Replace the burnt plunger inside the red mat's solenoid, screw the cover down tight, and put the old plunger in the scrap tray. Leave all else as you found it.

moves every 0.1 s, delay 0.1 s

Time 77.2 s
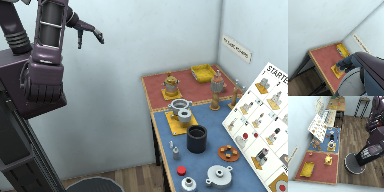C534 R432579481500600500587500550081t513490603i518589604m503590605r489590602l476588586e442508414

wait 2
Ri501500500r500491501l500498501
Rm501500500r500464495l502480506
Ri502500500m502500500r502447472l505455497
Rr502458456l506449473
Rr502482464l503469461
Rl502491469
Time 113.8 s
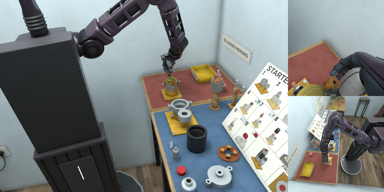C534 R518632498500600500465500594025t513520605i521557605m505558605r491535548l482535544e507529460

Rl500500501
Rr500500502l500500501
Rt499505500i499496500m501496500r500499506l501498506
hold
R499500500500498500500t500505500i500496500m500501500
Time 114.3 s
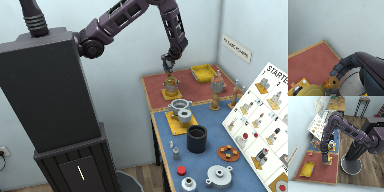C534 R519632498500600500465500594023t513521605i520556605m505557605r491534552l482534546e507529460

R499500500500497500500t500503499i500499500m500499499l500500501
R499500500500487500500t501512497i499496499m500494498r500500499l500500499
R499500501501466499500t501517495i498493498m500491497r500500497l501500498
R498500501500446500500t501516495
R498500501500436500500t501518494i499491497m499491497r500500498l501500498
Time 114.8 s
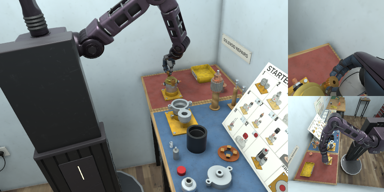C534 R519632498500600501446500584018t513524605i520555605m505555605r491534554l482533549e507530464

R498500501499434500500t501520493i499490497m499490497r500500498l500500498
R498500500500434500500t501522491i499489496m500489496r500500498l500500498
R498500500500435500500t501524491r500500498l500500498
R498500500500434500500r500500498
R498500500500434499500t501524491r500500498l500501498e494505522
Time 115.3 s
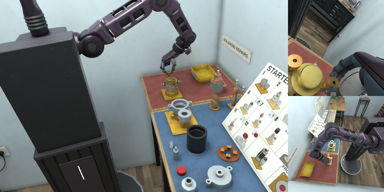C534 R519632498500600501400500491017t514524604i520553605m505554605r492534551l482533546e508538476

R498499500500434500500
R498499499499434500500
R498500499500435500500i498491497r500501498l500501499
R498500499500434500500
R498499499500435500500
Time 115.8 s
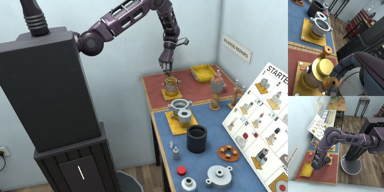C534 R519632498500600500465500406017t513524605i520553605m505554605r492534549l482534544e504537485

R498499499500435500500
R499499499500434500500
R499499499500434500500t501524491r500501499l500501499
R499499499500435500500
R499500498500436501500e497487489
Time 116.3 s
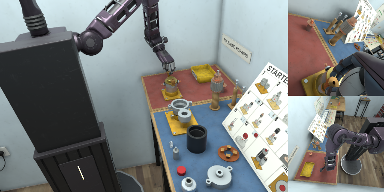C534 R519632498501600500568499427017t513524605i519553605m505554605r492535547l482535543e496527489

R499500499500437501500e511493473
R498500499500443500500
R497500498501465500500
R498500499
R498500499500498500500
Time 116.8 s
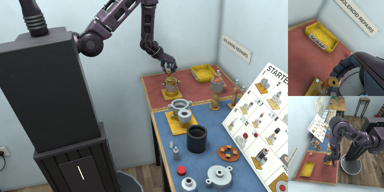C534 R519632498500600500599500514017t513524605i520554605m505554605r492535547l481536542e498524480

hold
hold
R499500499500503500500t500521492m499490496r500501500
R499500499500508500500t500510497i500496499m500496498
R500500499500528500500t500499500i500501500m500501500r500499500
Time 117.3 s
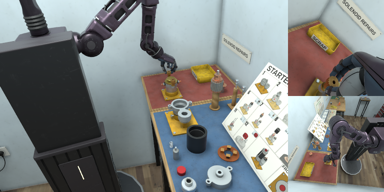C534 R519632498500600500599500515017t513525604i520554605m505554605r492536547l481536542e498524480

R500499499500550500500t500497500i500503500m500502500r500499500
R500499500500563500500t500497500i499503500m500503500
R499500501501565500500
R498501500501565500500t501500500i500499500
R498500499500566501500i500499500
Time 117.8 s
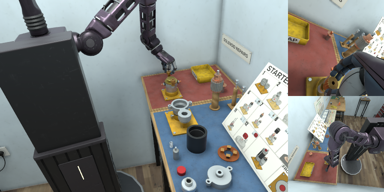C534 R519632498501600500580499440024t513520605i519557605m505557605r492535547l481536542e496526488

R498500499500566501500t500499500r500500501l500499501
R497500499500565501500i500501500r500500503
R497500499500565500500r500499503
R498499499500566500500t500501500l501499504
R498499500500565500500i500501500r500499505l501499503
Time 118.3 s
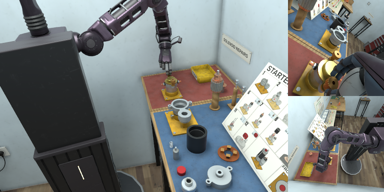C534 R519632498500600500481500402025t513519605i520557605m505558605r492535549l481535543e504536485

R498500500501565501500
R498500500501564501500l501499503
R499499500500565500500r500500502
R499499500500564500500l500499502
R498499500500565500500l500500501
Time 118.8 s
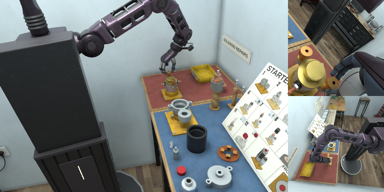C534 R519632498500600500403500474025t513520605i520558605m505558605r492534554l483533548e508539477

R498499501501566500500l500500501e498484480
R499499501501565500500
R500499500500565500500
R499499500500561500500
R499500499500540500500
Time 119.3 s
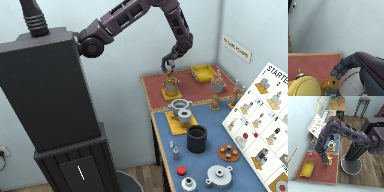C534 R519632498500600500435500576025t513520605i520558605m505558605r492534555l482533550e507531466

hold
R499500501
hold
hold
R499499500500500500500
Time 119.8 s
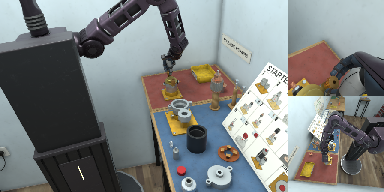C534 R519632498500600500465500594025t513520605i520558605m505558605r492534555l482533550e507529459

Rt499505500i500496500m500496500
hold
R499500501500499500500t500505500i500496500m500496500
R499500500500497499500t501504499i500499500m500498500
R499500500500492499500t501513496i499495499m500495498r500500499l500500499
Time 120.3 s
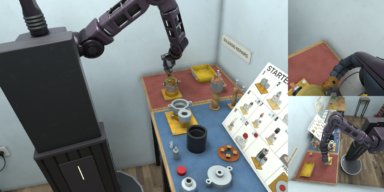C534 R519632498500600500464500593020t513523605i520556605m505556605r492534555l482533550e507529459

R498500501500473500500t502522492i499491497m499491496r500500497l500500498
R498500502500451500500t502523491i499489496m499489495
R498500502500437500500t502523491i499488496m500488495l501500498
R497499501500434500500m500489496r500500498l501501498
R497499500499434500500t501523491r500500498
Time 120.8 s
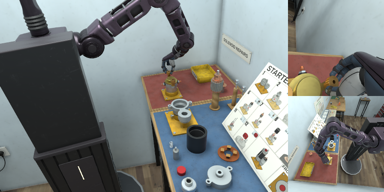C534 R519632498500600501414500551017t514525604i521554605m505554605r492533552l483533547e508533468

R497499500499435500500i498490497r500500498l500500498
R497500499500433500500
R497500499500434500500t500524491r500500498l500500498
R497499499500434500500
R498499499499435500500
